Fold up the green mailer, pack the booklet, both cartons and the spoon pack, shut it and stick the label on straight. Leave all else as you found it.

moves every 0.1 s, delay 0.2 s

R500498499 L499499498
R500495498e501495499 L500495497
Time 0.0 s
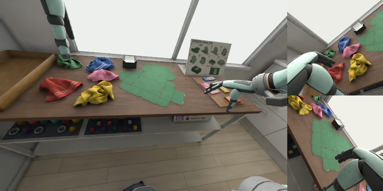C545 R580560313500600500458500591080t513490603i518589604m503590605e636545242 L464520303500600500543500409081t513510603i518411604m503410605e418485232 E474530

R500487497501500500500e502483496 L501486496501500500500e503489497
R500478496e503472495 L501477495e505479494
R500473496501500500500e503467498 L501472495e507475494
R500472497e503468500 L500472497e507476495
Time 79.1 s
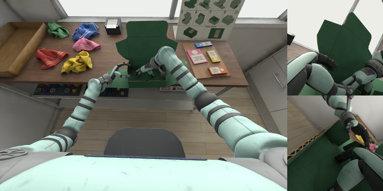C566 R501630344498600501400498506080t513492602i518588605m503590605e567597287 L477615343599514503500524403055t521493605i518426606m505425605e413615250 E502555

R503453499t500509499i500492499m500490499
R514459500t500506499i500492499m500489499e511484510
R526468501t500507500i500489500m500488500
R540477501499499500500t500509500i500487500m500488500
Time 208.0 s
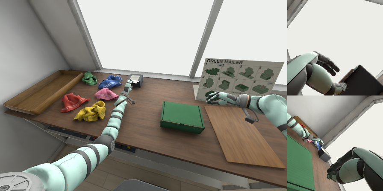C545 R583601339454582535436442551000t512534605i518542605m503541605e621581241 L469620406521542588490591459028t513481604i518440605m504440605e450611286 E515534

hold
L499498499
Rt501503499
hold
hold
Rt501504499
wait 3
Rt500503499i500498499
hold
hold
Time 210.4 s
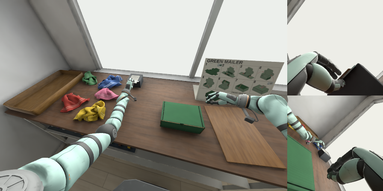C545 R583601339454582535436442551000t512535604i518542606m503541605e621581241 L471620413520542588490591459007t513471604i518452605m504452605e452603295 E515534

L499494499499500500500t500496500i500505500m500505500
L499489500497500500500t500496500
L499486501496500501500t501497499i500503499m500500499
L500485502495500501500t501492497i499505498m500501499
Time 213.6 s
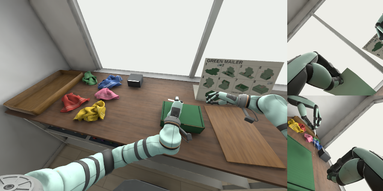C545 R583601339454582535436442551000t512533604i518540605m503541605e621581241 L545593330524544587487590458000t512467604i517459605m504458605e463617273 E515534

L509511497e509493506
L501503500500500500500
hold
hold
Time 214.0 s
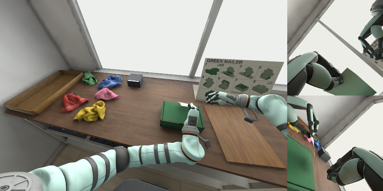C545 R583601339454582535436442551000t512533604i518540605m503541605e621581241 L555598327521537591491593464000t512467604i517459605m504458605e469613275 E515534

hold
hold
L498499500
L497499501
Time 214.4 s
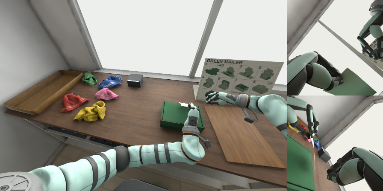C545 R583602339454582535436442551000t512533604i518540605m503541605e621581241 L555598327521537590491593464000t512467604i517459605m504458605e469613275 E515534

hold
hold
hold
L501505499499498495500e506498499
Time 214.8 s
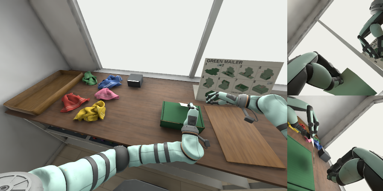C545 R583601339454582535436442551000t512533604i518540605m503541605e621581241 L554598328521537590491593464000t512467604i517459605m504458605e468613275 E515534

L502512499498496491500e510497497
L501512498498497494500e507497499
R496499500 L499509498e502498501
R482504503 L497508497499500500500e499500501
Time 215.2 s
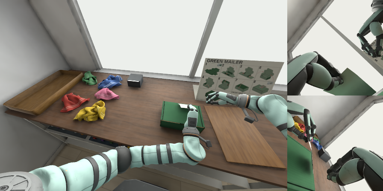C545 R583601339454582535436442551000t512533604i518540605m503541605e621581241 L555602328521537590500592462000t512467604i517459605m504458605e471613274 E515534

R467510506 L497508494498500500500e499500501
R461513508 L497510493497500500500e499500502
R461514508 L497511493497500501500e499499502
R467515506 L498512492497500501500e499499502
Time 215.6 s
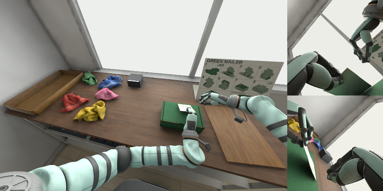C545 R571606341454582535436443551000t512533604i518540605m503541605e618584244 L555607326521540589500591459000t512467604i517459605m504458605e470613275 E515534

R476515504 L498512493496500501500e500498503
R487509502 L498512494496500501500i500506497e500499502
R495501500 L498510495496500501500e500500501
L498507497495500501500e500499501
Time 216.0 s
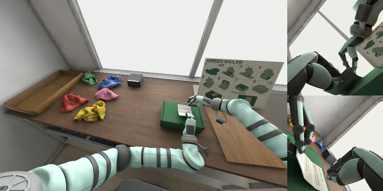C545 R561612344454582535436442551000t512533604i518540605m503541605e613588248 L554613323520545587499589455000t512467604i517459605m504458605e470613275 E515534

R499500498 L498505498496500501500e501498502
R498506493 Le501498502
R496512488t500503499i501502500 L499500499499500500500
R496512489
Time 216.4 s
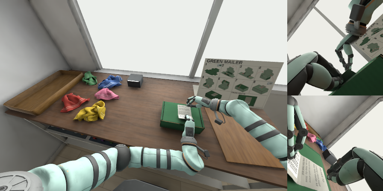C544 R560614343454582535436442551000t512533604i518540605m503541605e613589247 L554617322519549585498587450000t513468604i517460605m504458605e470612276 E515534

R497509493
R498508496t501503498i500500499
R498507498t502506497i499496498m501496498
R498506499t502507497i499495497m501495498 Lt501486495i500504498
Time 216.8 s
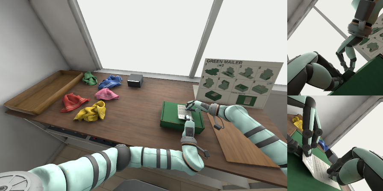C544 R560618340454582536436442550000t510538602i519541605m503543605e613592244 L554617322519550585498586450000t512468604i517460605m504458605e470613276 E515534

Rt502503499i499496498m501494498
Rt502501501i499498499m500494499 L499498500
hold
R498505500 Lt501490496i500503499m500502499
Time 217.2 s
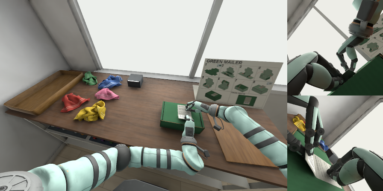C544 R560618340454581536436442550000t510539602i518539604m503543606e613592244 L554617323519550585498586450000t512468604i518460605m504458605e470613277 E515534

Lt500496499i500501500m500501500
Rt503502500 Lt500501500i500499500m500499500
Ri499497499 Lt500502500i500499500m500499500
Lt500502500i500498501m500498500
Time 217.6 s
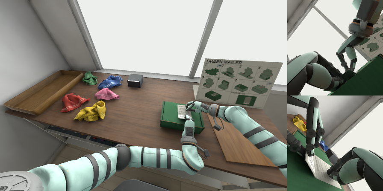C544 R560618340454581536436442550000t510539602i518539604m503542606e613592245 L554617323519550585498586450000t512469604i518459605m504457605e470612277 E515534

Lt500502500i500496501m500497500
Lt500505500i500491501m500493500
Lt500508499i500486501m500491500
Lt501509500i500492500
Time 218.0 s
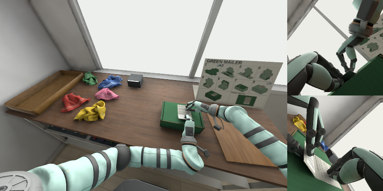C544 R560618340454581536436442550000t510539602i518540605m503543606e613592245 L554617323519550585498586450003t512472605i517459605m504454605e470612277 E515534

Lt501509500i500492499
Lt500509500m499498500
Lt500509501
Lt500510501
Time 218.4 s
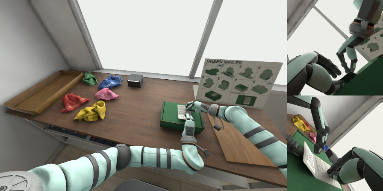C544 R560618340454581536436442550000t510539602i518540605m503542606e613592244 L554616323519550585498586450015t513474603i518447605m504447605e470612277 E515534

L499500499
L499498499t500510501e501498504
L499497498t500510501e501497506
L499496496e500498504
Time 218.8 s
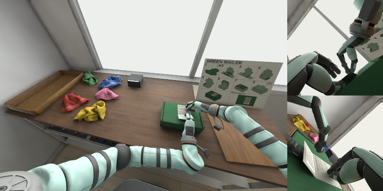C544 R560618340454581536436442550000t510539602i518540605m503542606e613592245 L554616323519550584498586450018t513477604i518446606m503446605e470612278 E515534

L498495493e500499502
L497496489e499499501
L497496486e499501499
L496497486t500503501e499501499
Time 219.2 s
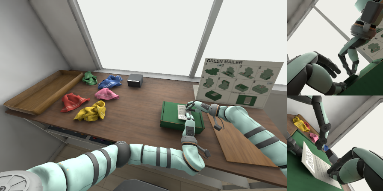C544 R560618340454581536436442550000t510539602i518540605m503542606e613592244 L554614321520549585498587450023t513481605i518446606m503446605e470611279 E515534

Rt503502500 L496498487e500500500
L496498487t500500501e500499501
L497498490t499500500e501500501
Lt499496500
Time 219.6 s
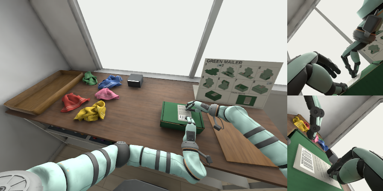C544 R560618340454581536436442550000t510539602i518541605m503543606e613592244 L552614315520550585498587450024t513483605i518446606m503446605e469611279 E515534

Lt500494499
Lt500493499
hold
hold
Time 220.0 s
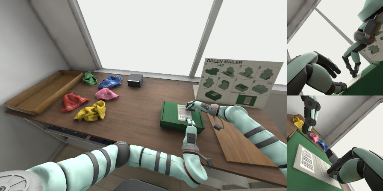C544 R560618340454581536436442550000t510539602i518541605m503543606e613592244 L552613314519550585498586450019t513478605i518446606m503446605e469611279 E515534

hold
hold
L500499500
hold
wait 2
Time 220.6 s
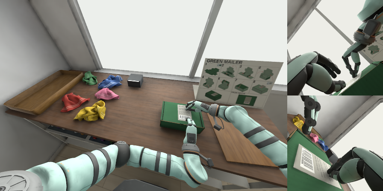C544 R560618340454581536436442550000t510539602i518541605m503543606e613592244 L552613314519550585498586450017t513475604i518446606m503446605e469611279 E515534

R499505500 L495495510496509504500t500496500i500506500m500504500
R499505500499501500500 L492492519493518508500
R499504503 L493492524493518508500t500496500i500506499m500504500
R500503506 L497495528494514506500t500496500i500506499m500504500e478472537
R502503508 L503500533497508504500t500496500i500505500m500504500
